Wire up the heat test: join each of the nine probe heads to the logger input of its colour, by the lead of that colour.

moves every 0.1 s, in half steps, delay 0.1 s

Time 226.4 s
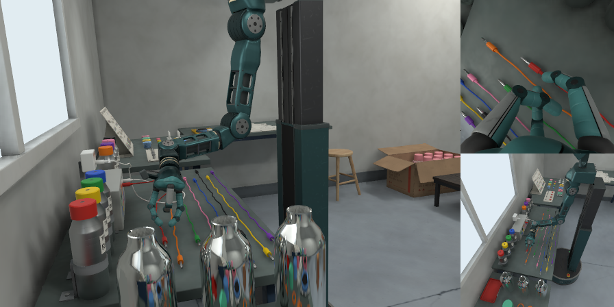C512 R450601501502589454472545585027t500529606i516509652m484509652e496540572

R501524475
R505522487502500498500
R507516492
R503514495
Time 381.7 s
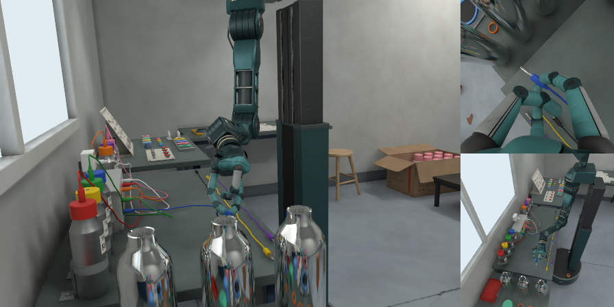C512 R493573465482582445443537574021t500529605i512507652m488507652e514543572

R416400527498484576500
R411406532505486577500
R405412535510490576500
R398422541520492571500
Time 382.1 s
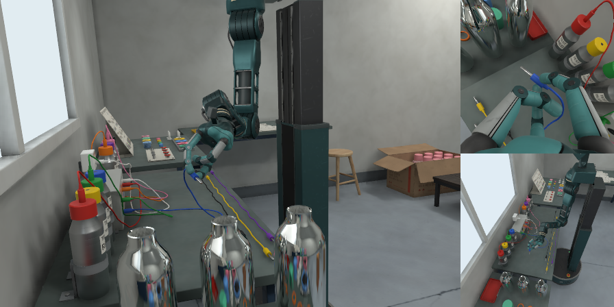C512 R477554471452565442425504566021t500529605i512507652m488507652e514543573

R393436544530494569500
R386454548541496567500
R382470552550496561500
R379488555559496553500
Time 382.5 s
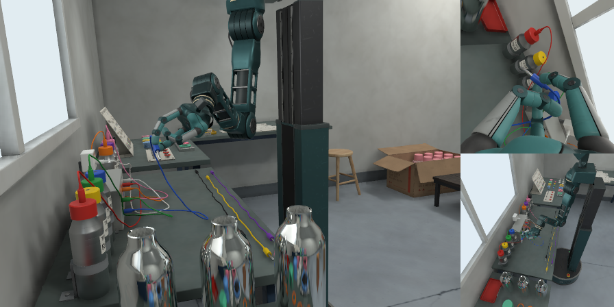C512 R450538483424543452435447554021t500529605i512507652m488507652e508542567

R379502557567498543500
R382510559570498532500
R386514558570496521500
R400518549560494511500
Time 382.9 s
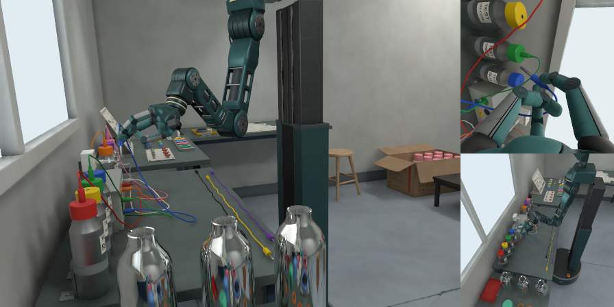C512 R425539496414540469454413517021t500529605i512507652m488507652e498537559

R420522536544494503500
R445522518527498500500
R469520507512500499500
R486512501504500499500
